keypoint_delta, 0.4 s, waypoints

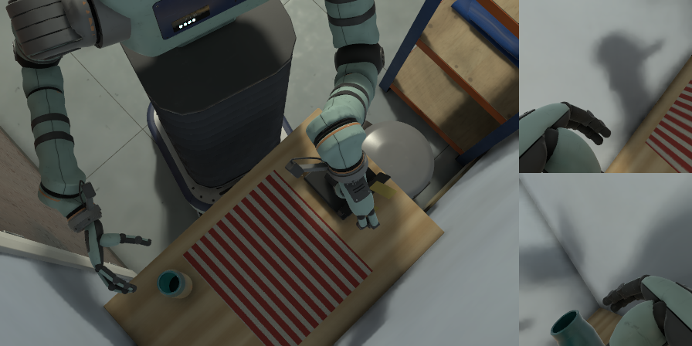R -218 1166 77, 93 24 -27, -28 -1 -96, 74, tips 13 -3 105, 18 82 106, 3 84 105. L 167 1104 174, 0 100 0, -58 0 81, 56, tips 13 -5 105, 18 -73 106, 4 -74 105. Base. Camera 1335, 0 98 21, 100 0 0

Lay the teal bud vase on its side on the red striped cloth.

R504569486499498495500499504t500500499i500499499m500498500 L528543495507500479492500521t500482498i500512499m500510499 B500500500
